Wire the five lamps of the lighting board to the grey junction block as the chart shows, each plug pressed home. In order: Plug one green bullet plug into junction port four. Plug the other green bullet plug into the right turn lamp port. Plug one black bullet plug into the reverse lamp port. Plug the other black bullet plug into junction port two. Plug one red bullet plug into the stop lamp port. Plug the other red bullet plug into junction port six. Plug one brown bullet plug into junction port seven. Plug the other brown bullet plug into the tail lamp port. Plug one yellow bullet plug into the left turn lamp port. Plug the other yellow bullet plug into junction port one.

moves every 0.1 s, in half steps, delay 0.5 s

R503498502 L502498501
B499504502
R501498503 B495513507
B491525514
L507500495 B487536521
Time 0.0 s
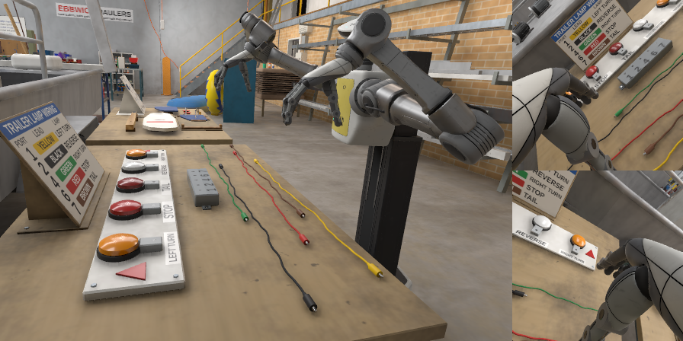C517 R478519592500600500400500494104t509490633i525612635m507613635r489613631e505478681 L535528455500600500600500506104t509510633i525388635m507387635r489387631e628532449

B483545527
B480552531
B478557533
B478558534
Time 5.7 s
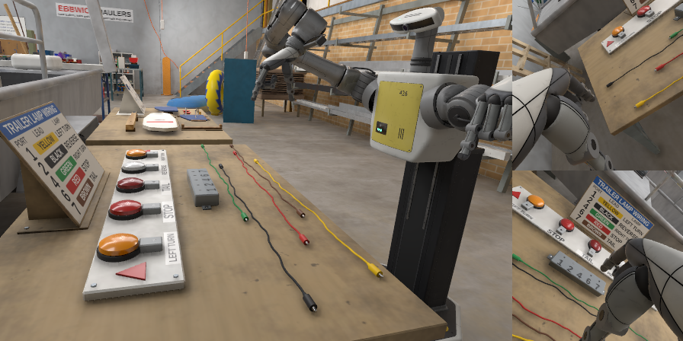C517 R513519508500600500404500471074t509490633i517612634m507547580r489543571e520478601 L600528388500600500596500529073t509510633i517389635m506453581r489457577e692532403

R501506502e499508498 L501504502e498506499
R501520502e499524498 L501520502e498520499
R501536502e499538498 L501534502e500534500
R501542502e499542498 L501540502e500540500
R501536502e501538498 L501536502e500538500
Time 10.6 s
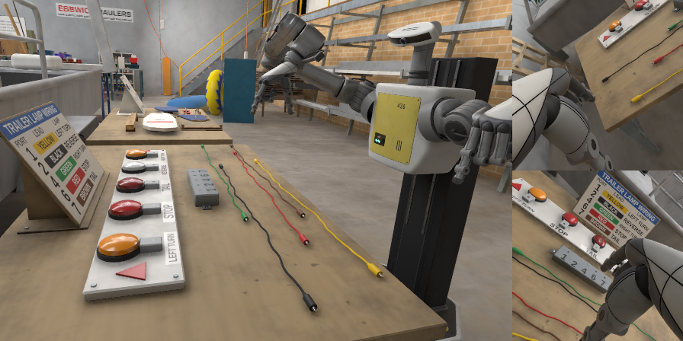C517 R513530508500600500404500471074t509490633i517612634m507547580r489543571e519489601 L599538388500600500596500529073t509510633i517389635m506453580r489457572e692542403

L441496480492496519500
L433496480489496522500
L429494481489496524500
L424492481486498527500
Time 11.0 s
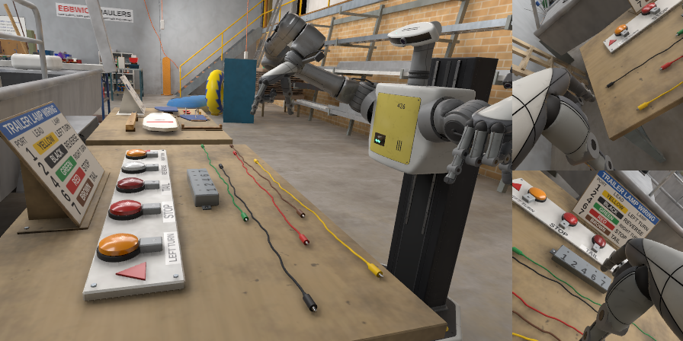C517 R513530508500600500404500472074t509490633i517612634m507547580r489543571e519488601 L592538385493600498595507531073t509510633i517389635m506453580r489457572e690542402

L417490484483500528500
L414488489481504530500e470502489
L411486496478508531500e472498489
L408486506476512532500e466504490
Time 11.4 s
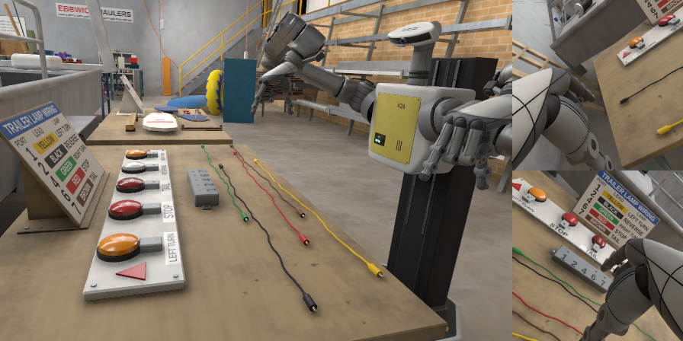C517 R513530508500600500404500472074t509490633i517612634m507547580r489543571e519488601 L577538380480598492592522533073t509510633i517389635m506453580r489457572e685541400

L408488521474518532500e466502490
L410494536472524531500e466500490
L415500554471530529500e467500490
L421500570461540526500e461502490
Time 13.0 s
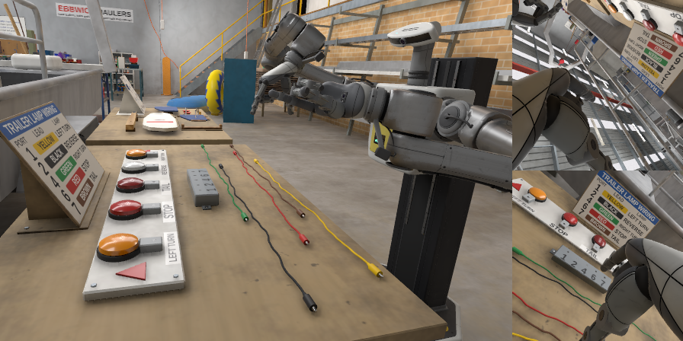C517 R513530508500600500404500472074t509490633i517612634m507547580r489543571e520488601 L514507418410464474537473411073t509510633i517389635m506453580r489457572e649541392

L490556603357532551500e438478504
L489572586360532550500e435472508
L486584562361536546500e441470508
L484590539365538541500e443466510
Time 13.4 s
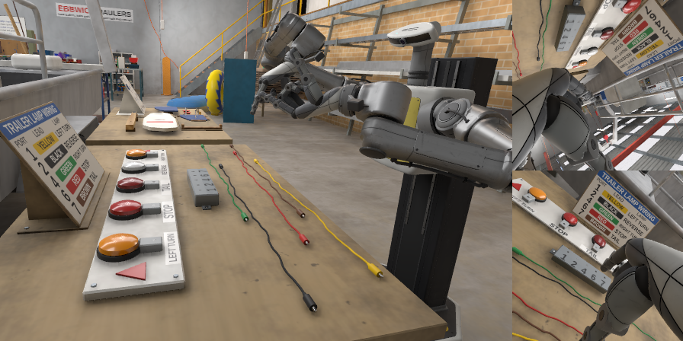C517 R513530508500600500404500472074t509490633i517612634m507547580r489543571e520488601 L511505447433442546550419470073t509510633i517389635m506453580r489457572e636539392

L480594517366540535500
L478596504366542529500
L477594499368546521500
L477588499371550514500
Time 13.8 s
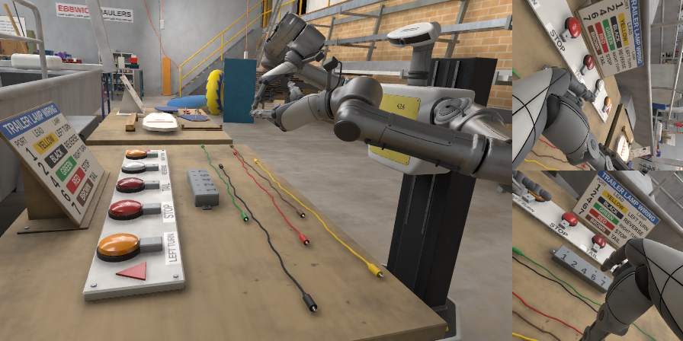C517 R513530508500600500404500472074t509490633i517612634m507547580r489543571e520488601 L510520466461491592576440526073t509510633i517389635m506453580r489457572e626535393

L477574501377548507500
L476552503384544503500e409464546
L475528499389538502500e412468551
L473504492397528503500e419464553
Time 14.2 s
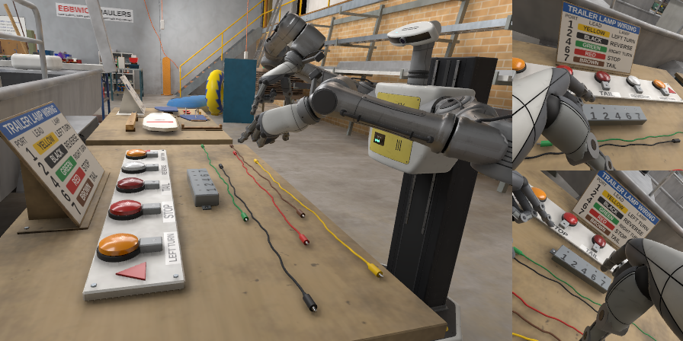C517 R513530508500600500404500472074t509490633i517612634m507547580r489543571e520488601 L505548468483578560597502526073t509510633i517389635m506453580r489457572e610526397

L475484480406516499500
L483474466422498495500
L495474448443478495500e458450544
L506476437461464497500e471452535
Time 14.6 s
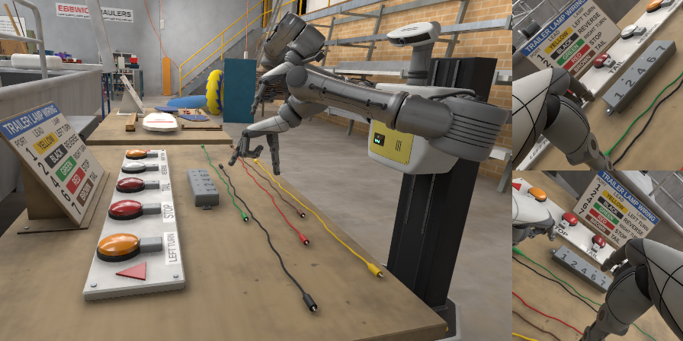C517 R513530508500600500404500471074t509490633i517612634m507547580r489543571e520489600 L500562463487598483598510484073t509510633i517389635m506453580r489457572e592519406

L514478433475458499500e481456528
L519480437483458501500e487466521
L520482446486460504500e490474518
L519482456490466505500e491478516
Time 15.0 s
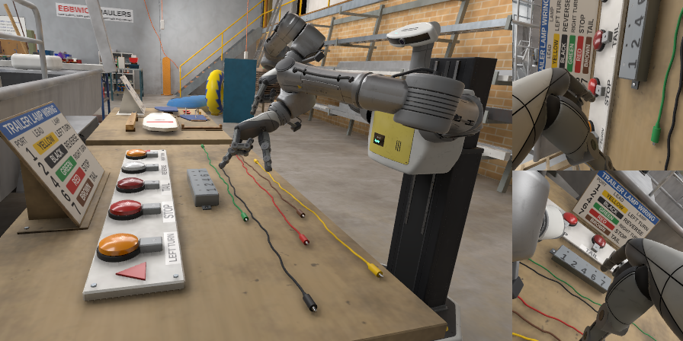C517 R513530509500600500404500471074t509490633i517612634m507547580r489543571e520488600 L495557453490573433598497482073t509510633i517389635m506453580r489457572e581508415

L516484467493474504500e492486512
L513488477495482503500e495488509
L510492488495488503500
L505494497
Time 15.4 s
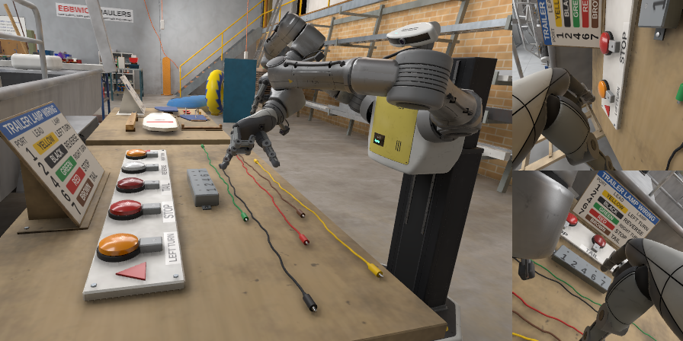C517 R513530508500600500404500471074t509490633i517612634m507547580r489543571e520488601 L499552438512562422599497513073t509510633i517389635m506453580r489457572e578500420

L502498501
hold
hold
hold
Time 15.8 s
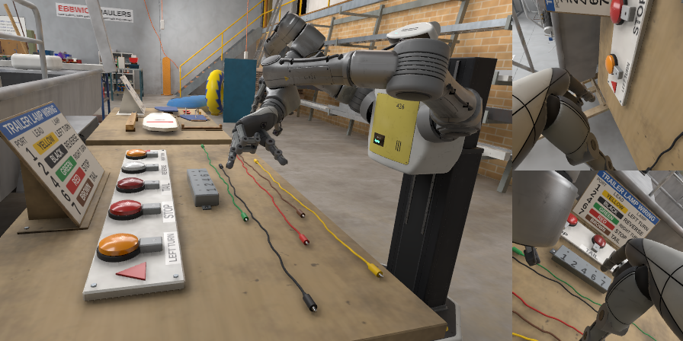C517 R513530508500600500404500471074t509490633i517612634m507547580r489543571e520488601 L502550432521559422597500526073t509510633i517389635m506453580r489457572e578497421

hold
L503496503
hold
L503496503
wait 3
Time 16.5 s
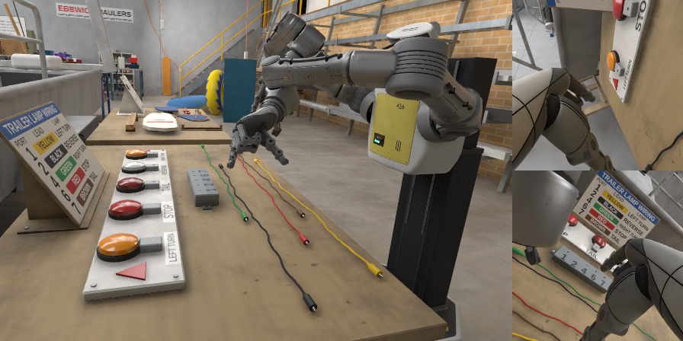C517 R513530508500600500404500471074t509490633i517612634m507547580r489543571e520488601 L502550432522559422596501528073t509510633i517389635m506453580r489457572e578496422

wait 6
R494504519502500501500t501505501i500492502 L500506506t501495501i500503501
R482510539504500501500t501508501i499488502 L498514512t501492501i499506501e488500511
R471516556508500502500t502510500i500487501 L497520518t502490500i500509500e484494518
R464520571511500503500t502510500i500489500 L496522520t502490500i500510500e482500520
R459524580513500504500t502510500i500490500 L496528522t502490500i500509500
R456526585515500505500t502510500i500490500 L494534525t502490500i500509500
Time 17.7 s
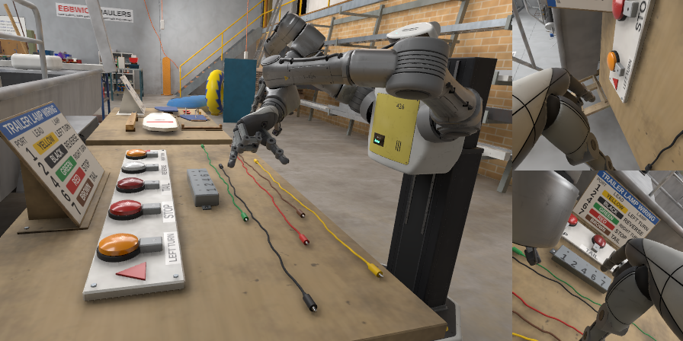C517 R513530509500600500404500471073t509490633i517612634m507547580r489543571e520489602 L503550432522559422596501528072t509510633i517389635m506453580r489457572e578496422

R455526587517502505500t502510500i500490500 L493538529502500501500t502490500i500510500
R455526587517502505500t502510500i500490500 L495542532t502490500i500510499
R455526587519500506500t502510500i500490500 L495544532t502490500i500510499e467516534
R455528587519500506500t502509500i500489500 L493546531t502491500i500510500e468510536
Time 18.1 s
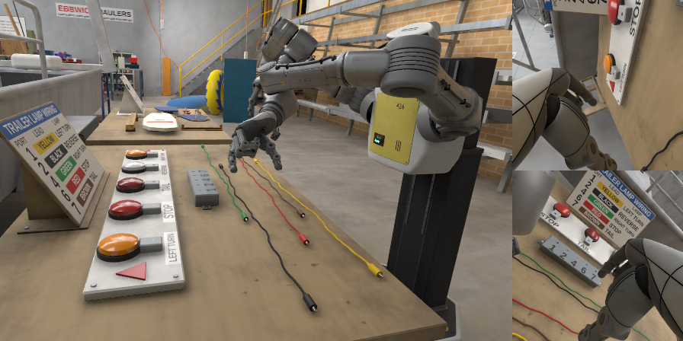C517 R506534522498600507404500471052t511503634i516595636m507547580r489543571e520491614 L502555435522558422596501528053t511497634i516402636m506453580r489457572e574496426

R456528585519500508500t501508500i500494499 L493542529t501492500i500510500
R456528585521500508500t501508500i500494499 L494538527t501493500i500510500
R456526583523500507500t501505500i500499500 L495534524t501492500i499505500
R456526583523502507500t500506498i501489498m500500499r500500499 L496528520t500498500i499504500
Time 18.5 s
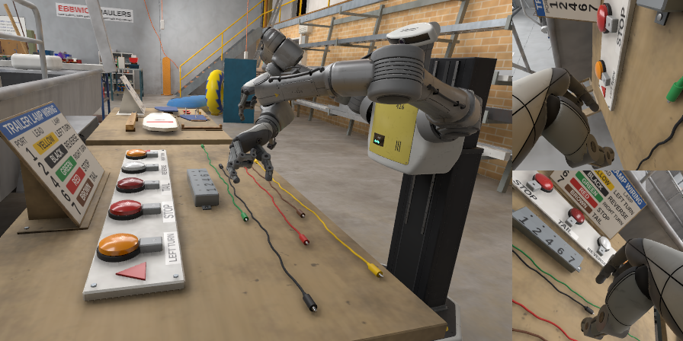C517 R496540541495598519404500472033t513516634i516582636m507547580r489543571e523493628 L500564442522559422596501528034t513484634i516415635m506453580r489457572e568500431

R454526584521502506500t500499500i499500500m500500501r499500500 L497522516t501497500i500502500
R456528585521500506500t500501501i499500501m500500501r500500501 L498518512t500497499i501505499r500500499
R456528583522500509500t500501501i499503501r500500501 L500510506t501487497i502514496m500500497r500500497
R456526583522500509500t500505499i501494499r501500500 Lt500499500i499500500m500499500r500499500
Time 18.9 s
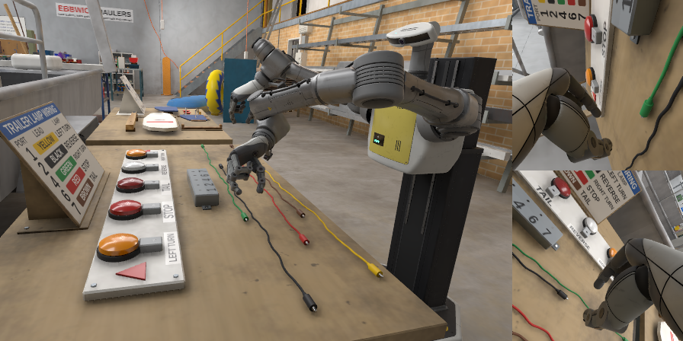C517 R485547561490594533404500472017t515526634i517573635m507547580r489543571e526495639 L498573448522559422596501528018t515474634i517427635m506453580r489457572e563504436

R456528585521500508500t500502500i500499500 Lt500496499i500503499m500499500r500499500
R456528585521500508500i500501500 Lt499505502i499493502m500500502r500500501
R456528583519500506500 L502498501
R456530583519500506500r499500500
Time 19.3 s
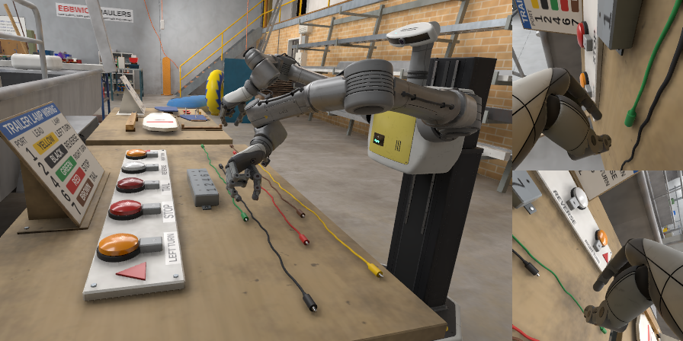C517 R475553580486587548404500472015t515528634i516571636m507547580r489543572e530498647 L497578451522559422596501528011t515469633i517431635m506453580r489457571e561507439

R457534581519500508500
R457538581517500507500
R458540579517500507500
R458542579515500506500
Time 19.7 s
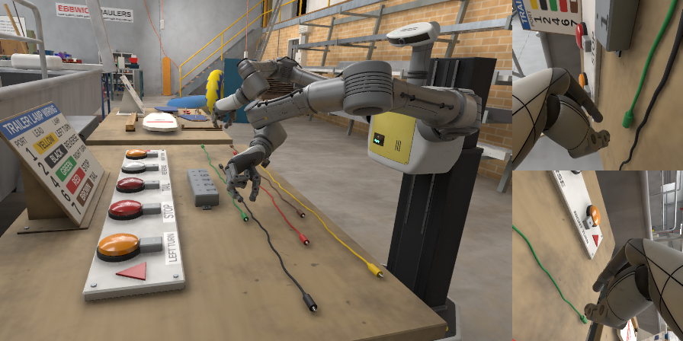C517 R465559599482577561404500472011t515531634i517570635m507547581r490543572e534501654 L497578452522559422596501528008t516467634i517432635m507453580r489456571e561507439

R459542575513498506500
R465540569511498505500
R473532555507500504500
R480522540
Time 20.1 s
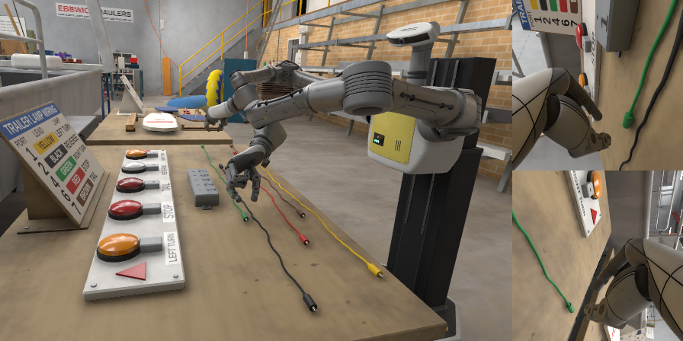C517 R454567618480567571404500473012t515531634i517570635m507547581r489543572e536505658 L497578452522559422596501528011t515469634i517430635m507453580r489457571e561507439

R488510519
R498502506
hold
hold
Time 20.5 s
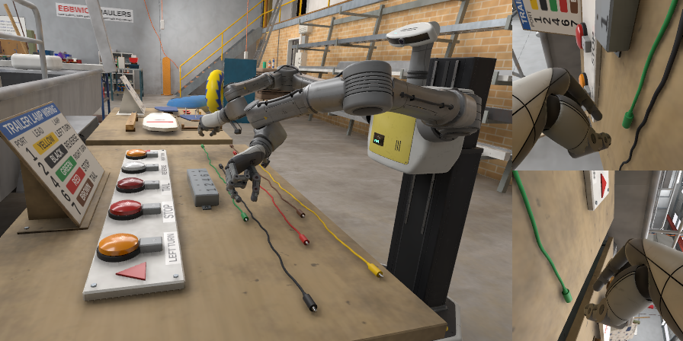C517 R446576635478560577404500473012t515531634i517570635m507547581r489543572e537509661 L497578452522559422596501528011t515469634i517430635m507453580r489457571e561507439

hold
hold
R503494497 L503498497
hold
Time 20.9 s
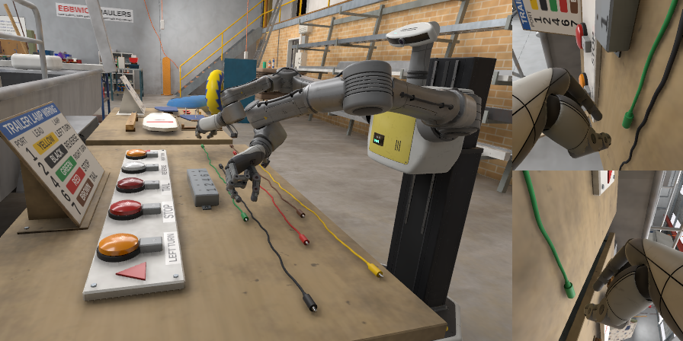C517 R443579639478559577404499473012t515531634i517570635m507547581r489543572e537510661 L497578452522559422596501528011t515469634i517430635m507453580r489457571e561507439

R503494497
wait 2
R497512503t500499500i500502500 L497512495
R492528506502498501500 L493526494
R492536506t500499500 L493534496500498500500
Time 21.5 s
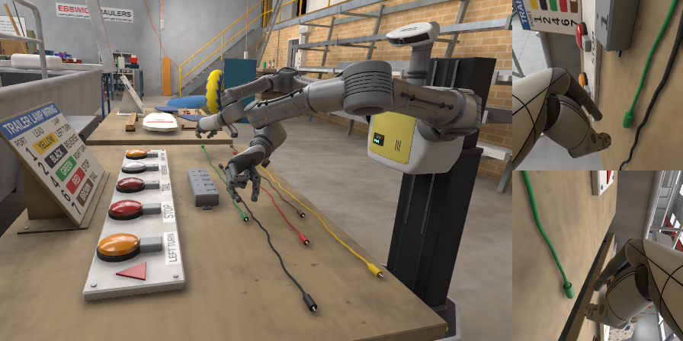C517 R443578639477559577404499473012t515531634i517570635m507547581r489543572e537510661 L497578451522559422596501528011t515469634i517430635m507453580r489457571e561507438

R494536505 L497532497
R499534502 L501530496
R502526501 L501524496
R502512499 L499514498500502500500
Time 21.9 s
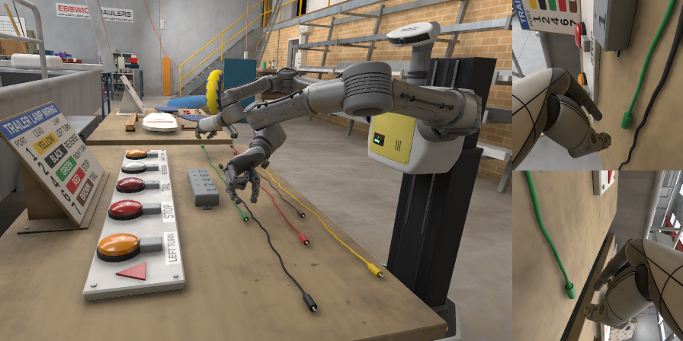C517 R442581639477559578404499472013t515530634i517571635m507547581r489543572e536511661 L496581451522559422596501528011t515469634i517430635m507453580r489457571e561509439

R502502499 L496506499500504500500
R502498499500498500500 L498504499
Ri499500500 L501506498
hold
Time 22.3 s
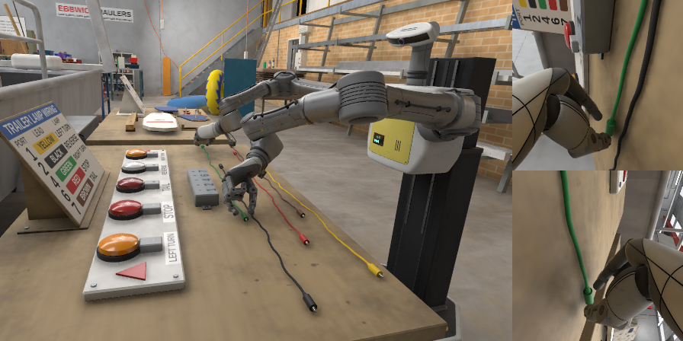C517 R441589640477559578404499472014t515530634i517572635m507547581r489543572e535515659 L495588450523559422596501529011t515469634i517430635m507453580r489457571e559513440

L502502499
hold
hold
Rt500503500i500497500 Lt501495500i500503500
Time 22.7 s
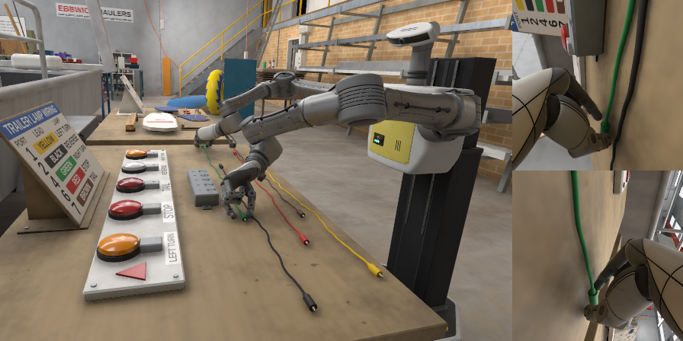C517 R441589640476559577404499471013t515530634i516572635m507547581r489543572e535515659 L494589450522559422596501527011t515469635i517430635m507453580r489457571e559514440

Rt501505500i501496500 Lt501494500i500504500
Ri501496500 Lt501493500i500505500
Rt501505500i500496500 Lt501493499i500505500
Rt501505500i500496500 Lt501492499i500505500
Rt501505500i500495500 Lt502492499i501505500
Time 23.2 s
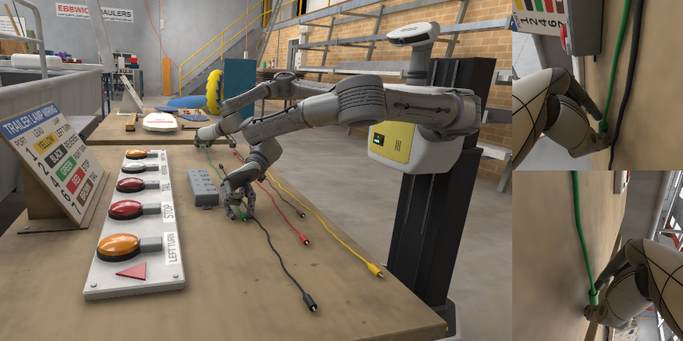C517 R441589640476559577404499471013t515530634i516572635m507547581r489543572e535515659 L494590450521559422596501527011t515469635i516430635m507453580r489457571e559514440

Rt501506500i501495500 Lt501495499i501506500
Rt501506500i501495500 Lt501491497i501507497m500500499
Rt501505498i501497499 Lt501485495i502513495m500500497r500500497
Rt501512495i501490496m500500497r500500498 Lt502479492i503518492m500500496
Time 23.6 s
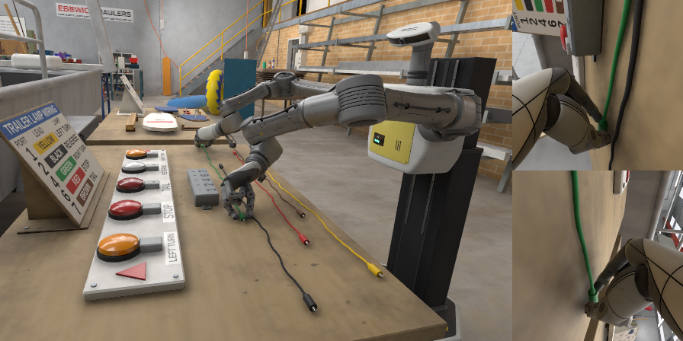C517 R441589640476559577404499471007t516534635i517567635m507547581r489543572e535515659 L495589450522559422596501527005t516465635i517436636m507453580r489457571e559514440

Rt502518493i503484493r500500497 Lt502479492r500500497
Rt502520493i503482493m500500496r500500497 Lt502479493i503518493m500500497r500500497
Rt502520493m500500497r500500497 Lt502480493m500500497r500500497
R502500499t502519493m500500497r500500497 Lt502480493m500500497r500500497
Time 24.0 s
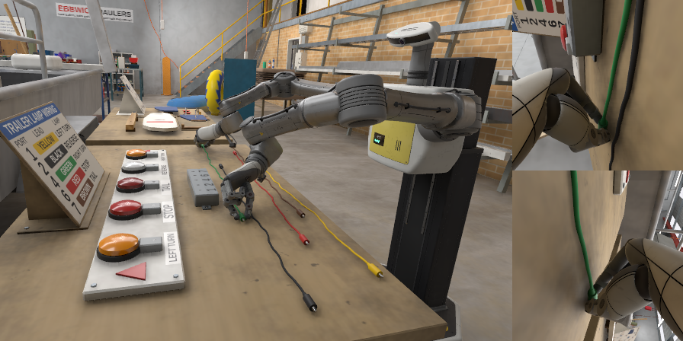C517 R441589640476558578404499471003t516537636i517563636m507547581r489543572e535515659 L494589450521559422596501527002t516464635i517438636m507453580r489457571e559514441

Rt502519493m500500497r500500497 Lt502480493m500500497r500499497
Rt502519494m500500497r500501497 Lt502480493m500500497r500499497
Rt502519494m500500497r500501497 Lt502480493m500500497r500499497
Rt502519493m500500497r500501497 Lt502480493m500500497r500499498
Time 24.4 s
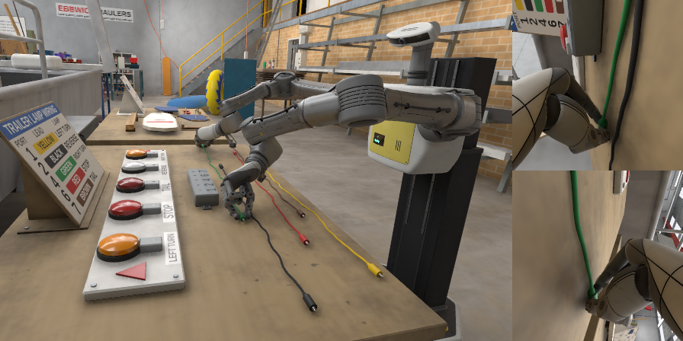C517 R441589640476558578404499471001t516538634i517562635m507547577r489543568e535515659 L494589450521559422596501527001t516463634i517439635m507453575r489456566e559514441

Rt502519493m500500497r500501497 Lt502480493m500500497r500499499
Rt502519493m500500497 Lt502480493m500499498r500498499
Rt502518493m500501497r500501498 Lt502480493m500499498
Rt502518493r500501499 Lt502480493
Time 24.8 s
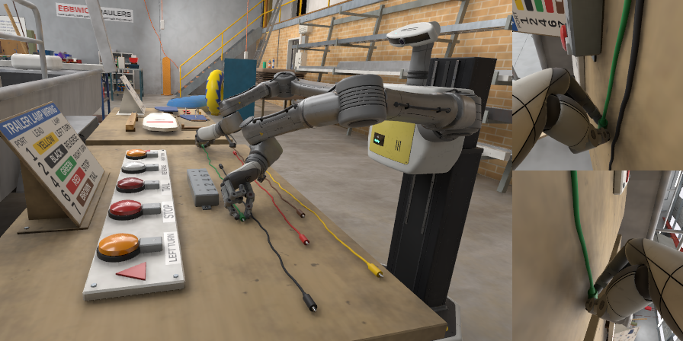C517 R441589640476558578404499471001t516538634i517562635m507548573r489544564e535515659 L494589450521559422596501527001t516463634i517439635m507453572r489455562e559514441

Rt502518493 Lt502480493
Rt502519493r500501500 Lt502480493
Rt502519494 Lt502480493
R502492499t502519494 L502496499t502480493
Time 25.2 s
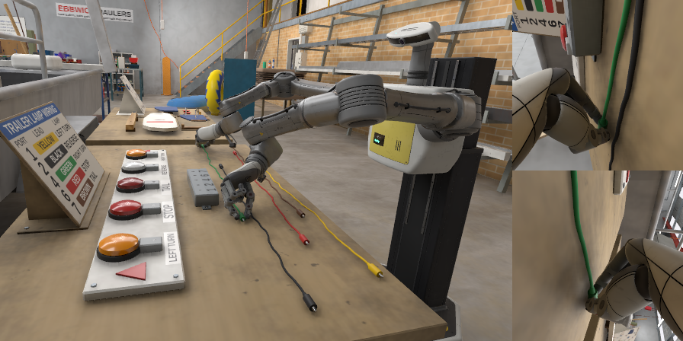C517 R441589640476558578404499471001t517538634i517562635m507548568r489546560e535515659 L494589450521559422596501527002t516463634i517439635m507451568r489453560e559514441

R502476499t502518493 L502482499t502480493
R501456498493502502500t501516495i502485495 L502466499503500503500t502482494i503515494
R501440498484508504500t501510497i502491497 L504452499511500505500t501488497i502510497
R495436490476510503500t500508498i501492497 L506446500518498510500t501490497i501508497e521478471
R488442478470512503500t500508498 L508448502524496511500t501489497i501509497
R483452468467514505500t500509498 L511452505528494512500t501487496i501512496
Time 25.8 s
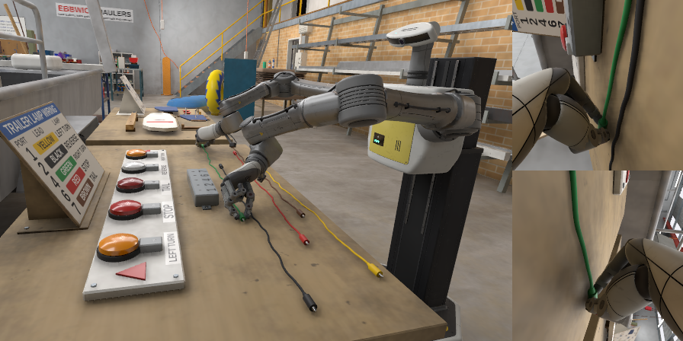C517 R441588640476559578404499471001t517538634i517562635m507549568r489547560e535514660 L494588450521559422596501527002t516463634i517439635m507451568r489453560e559513440

R481458465467514505500t500509497 L514456510530494513500t501485495i502514495
R481466465467514505500 L517460513530494513500t501487496i502512496
R481470465467514505500 L519464514530494513500t501486496i502514495
R483474468467514505500 L519468514530494513500t502484495i503516494
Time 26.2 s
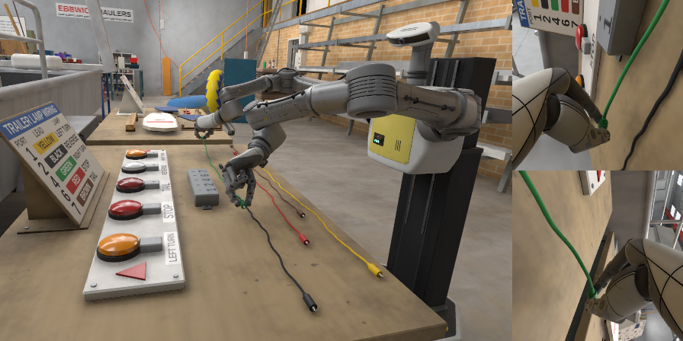C517 R440576637480570568403493478002t516537635i517563635m507549568r489547560e538510662 L495578451518569430596503528002t516463635i517438636m507451568r489453560e564507434

R483476468467514507500 L518472516530494513500t501486496i502514495
R483476468467514507500t500509498i501492498 L520474516530494513500t502484495i503515494
R484478468467514505500t500509498 L520476516530494513500t502482494i503517493
R484478468467512505500t501511497i502490497 L522478517530496513500t502480493i503519492
